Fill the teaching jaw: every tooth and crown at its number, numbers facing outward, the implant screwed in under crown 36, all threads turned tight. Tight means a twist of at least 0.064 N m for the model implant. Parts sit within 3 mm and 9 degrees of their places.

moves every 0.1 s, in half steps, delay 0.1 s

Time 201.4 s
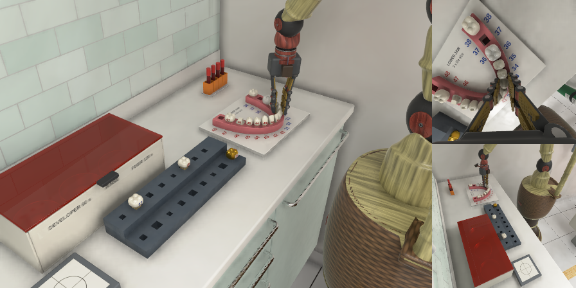C536 R555664530500600500599500510020e591517468

hold
R501502497
R501498497500500500510
hold
hold
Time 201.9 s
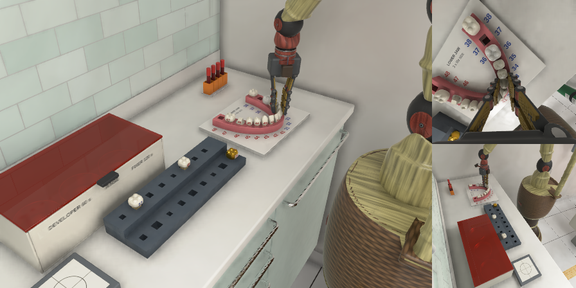C536 R555664530500600500599500510020e591517469

hold
hold
hold
hold
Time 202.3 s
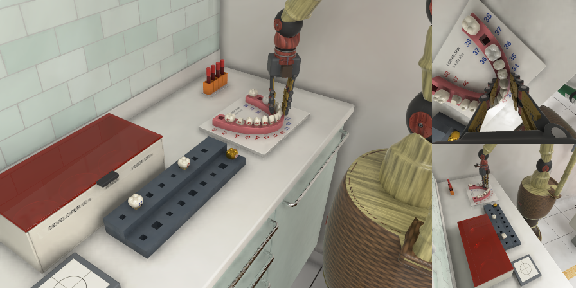C536 R555664530500600500599500510030e591517468

hold
R501474497
R499452494
R485438474500506500500
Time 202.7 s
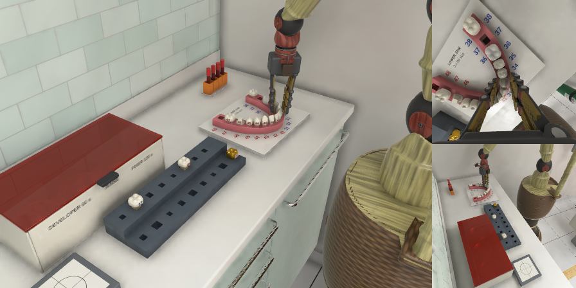C536 R555661530500600500599500510030e591517468

R467442448500516500507
R443460420500528500500
R429480400500536500500
R422494388497542499500
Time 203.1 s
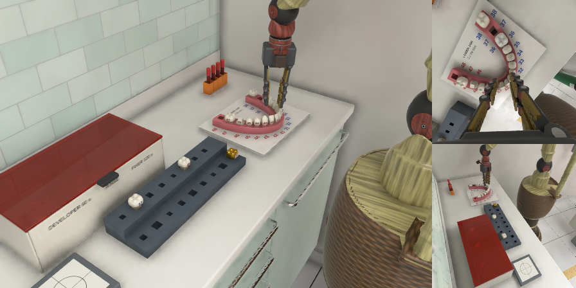C536 R547652519500600501600500496030e593511458

R419496387498546501500
R422498388498548501500
R425500389498546504500
R427502392497542502500
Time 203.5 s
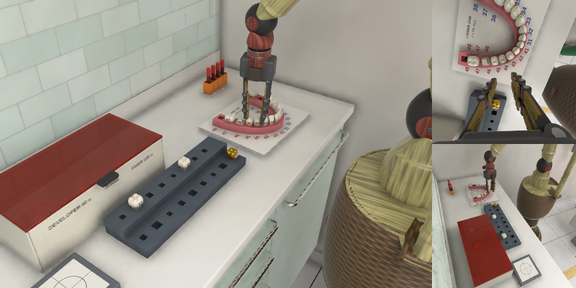C536 R531652496501600501594500465037e588509448

R431508399497538502500
R443520420497528502500
R460532440497520502500
R479536468
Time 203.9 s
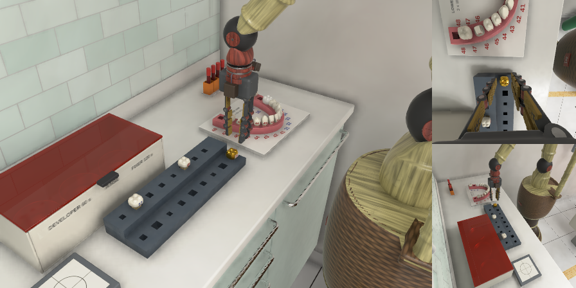C536 R517655478501600501583500444037e582510442

R494532490
R503518501
R504504502
hold
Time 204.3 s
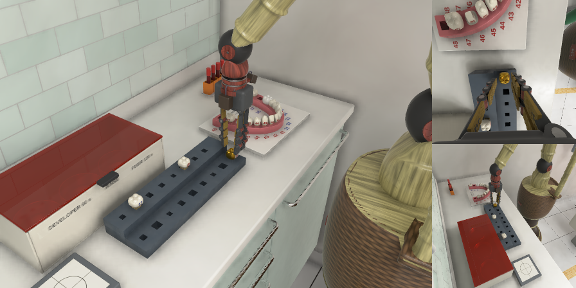C536 R515660475500600500581500442037e577513442

hold
hold
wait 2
R504498502
hold
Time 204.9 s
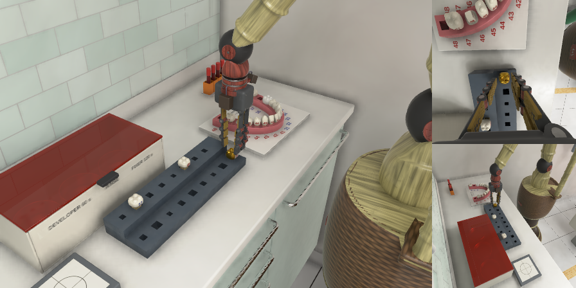C536 R515661475500600500581500442037e577513442

R504496502
hold
hold
hold
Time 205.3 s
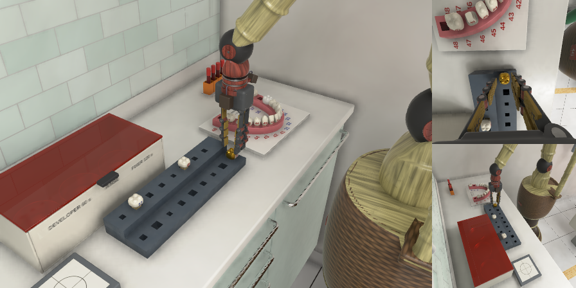C536 R515660476500600500581500442037e577513443

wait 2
R506512499
R509526495
R509534495
R504526500
R503514501
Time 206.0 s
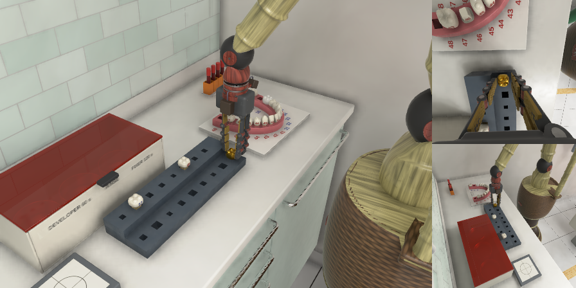C536 R516665475500600500581500442037e575515444

hold
hold
hold
R503496501501500502463
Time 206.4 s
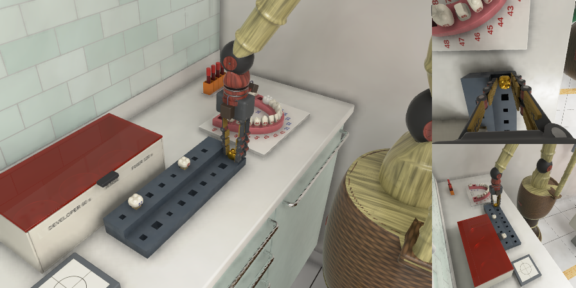C536 R516667475500600500581500442036e574515444

Re488498507
hold
hold
hold
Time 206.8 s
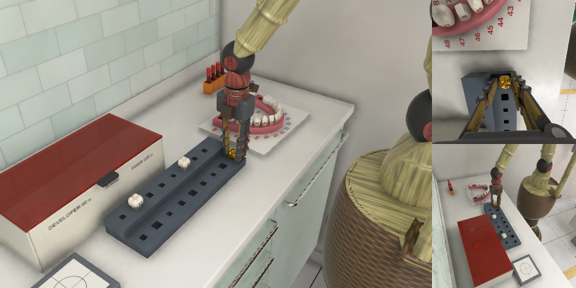C536 R516667475499600500581501442035e574515444

R503498501
hold
hold
hold
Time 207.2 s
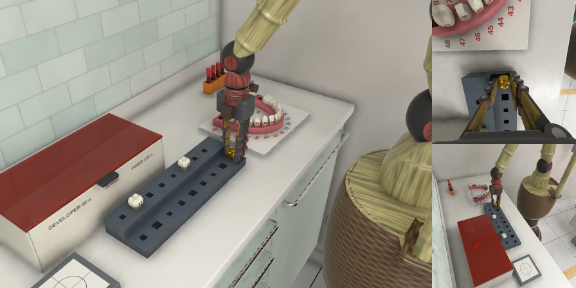C536 R516667475499600500581501442029e574515444

hold
hold
hold
R504480502500508500500
R504458507500520500500
